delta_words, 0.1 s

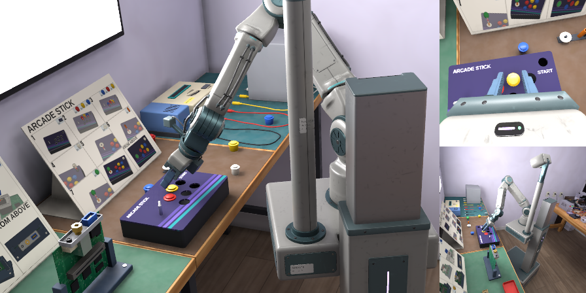R -203 779 1458, -53 80 28, 47 0 88, 39. Base. Camera 867, -4 43 90, 100 9 0

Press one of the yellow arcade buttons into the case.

R right 0 close 26 B500500500
